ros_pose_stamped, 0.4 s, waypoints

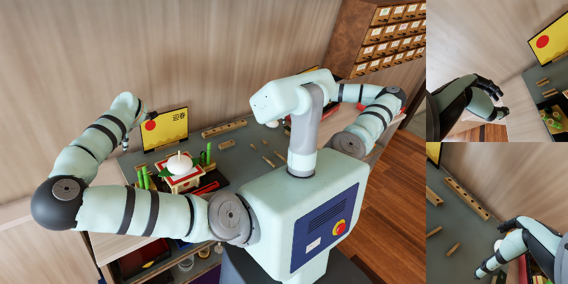R 507 -378 939, 1 7 -100, 100 -1 1, 81, tips 13 -10 103, 17 89 104, 4 89 106. L 498 329 1055, 0 0 -100, -94 -34 0, 22, tips 13 -22 105, 20 -57 105, 5 -57 105. Base. Camera -179 444 1584, 65 -45 -62, -53 -84 5
right_pose: {position: {x: 0.5072, y: -0.3777, z: 0.9392}, orientation: {x: -0.709, y: -0.704, z: -0.029, w: 0.024}}
right_gripper: {position: 0.0806}
right_thumb: {thumb_x: 0.0129, thumb_y: -0.0099, thumb_z: 0.1034}
right_index: {index_x: 0.0175, index_y: 0.0886, index_z: 0.1044}
right_middle: {middle_x: 0.0038, middle_y: 0.0890, middle_z: 0.1055}
left_pose: {position: {x: 0.4978, y: 0.3295, z: 1.0548}, orientation: {x: -0.819, y: 0.573, z: 0.000, w: 0.001}}
left_gripper: {position: 0.0221}
left_thumb: {thumb_x: 0.0128, thumb_y: -0.0219, thumb_z: 0.1046}
left_index: {index_x: 0.0202, index_y: -0.0566, index_z: 0.1051}
left_middle: {middle_x: 0.0053, middle_y: -0.0566, middle_z: 0.1049}
base: {forward: 0.0000, left: 0.0000, turn_left: 0.000}

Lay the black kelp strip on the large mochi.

right_pose: {position: {x: 0.4930, y: -0.4735, z: 0.8981}, orientation: {x: -0.710, y: -0.704, z: -0.024, w: 0.020}}
right_thumb: {thumb_x: 0.0129, thumb_y: -0.0103, thumb_z: 0.1037}
right_index: {index_x: 0.0174, index_y: 0.0888, index_z: 0.1043}
right_middle: {middle_x: 0.0038, middle_y: 0.0882, middle_z: 0.1055}
left_pose: {position: {x: 0.4981, y: 0.3300, z: 1.0545}, orientation: {x: -0.819, y: 0.573, z: 0.001, w: 0.001}}
left_gripper: {position: 0.0218}
left_thumb: {thumb_x: 0.0129, thumb_y: -0.0220, thumb_z: 0.1046}
left_index: {index_x: 0.0202, index_y: -0.0557, index_z: 0.1052}
left_middle: {middle_x: 0.0053, middle_y: -0.0571, middle_z: 0.1058}
base: {forward: -0.0001, left: 0.0006, turn_left: 0.000}
